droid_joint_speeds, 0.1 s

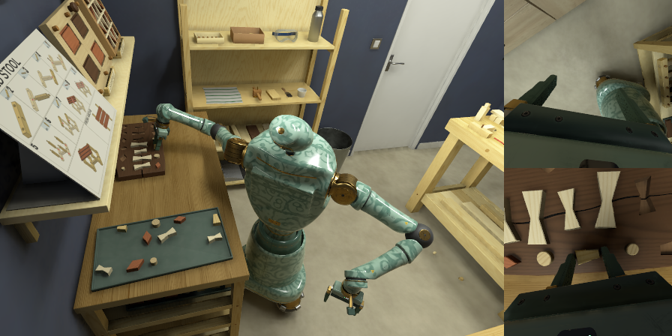R joints 129 142 -81 89 113 -116 -158, 66 -747 909, 26 -22 -94, -65 -76 -1, 49. L joints 26 81 -45 124 85 -81 67, 348 383 701, 0 0 -100, 0 -100 0, 110. Torso joints 216. Base. Camera 1039 207 1869, -71 -28 -64, -43 90 8

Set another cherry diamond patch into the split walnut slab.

[-0.17, -0.09, 0.10, 0.19, 0.27, -0.18, 0.28, 0.56, 0.01, 0.02, 0.01, 0.03, 0.02, -0.02, 0.02, 0.00, -0.010, 0.000, 0.000, 0.00]
